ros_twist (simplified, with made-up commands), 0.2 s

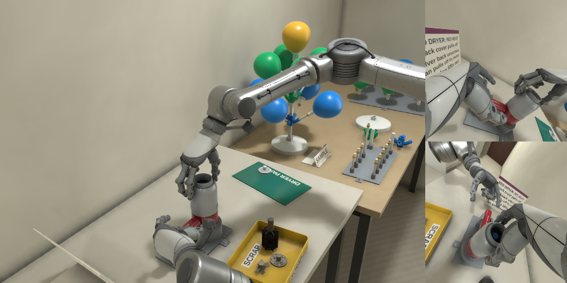R 692 60 167, 0 -1 -100, 20 98 -1, 81, tips 11 2 134, 26 100 136, 7 100 135, -11 43 71. L 646 186 152, 32 -88 -34, -94 -34 0, 55, tips 11 -2 134, 16 -100 135, 6 -47 80, -11 -44 71. Base. Camera 158 702 735, 54 -70 -46, -80 -59 -4

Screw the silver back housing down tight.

right_twist: {linear: {x: 0.005, y: -0.006, z: -0.002}, angular: {x: 0.01, y: 0.00, z: 1.86}}
right_gripper: {position: 0.081}
right_thumb: {thumb_x: 0.000, thumb_y: 0.000, thumb_z: 0.000}
right_index: {index_x: 0.000, index_y: 0.000, index_z: 0.000}
right_middle: {middle_x: 0.000, middle_y: 0.000, middle_z: 0.000}
right_ring: {ring_x: 0.000, ring_y: 0.000, ring_z: 0.000}
left_twist: {linear: {x: 0.000, y: 0.000, z: 0.000}, angular: {x: 0.00, y: 0.00, z: 0.00}}
left_gripper: {position: 0.055}
left_thumb: {thumb_x: 0.000, thumb_y: 0.000, thumb_z: 0.000}
left_index: {index_x: 0.000, index_y: 0.000, index_z: 0.000}
left_middle: {middle_x: 0.000, middle_y: 0.000, middle_z: 0.000}
left_ring: {ring_x: 0.000, ring_y: 0.000, ring_z: 0.000}
cmd_vel: {linear: {x: 0.000, y: 0.000}, angular: {z: 0.00}}
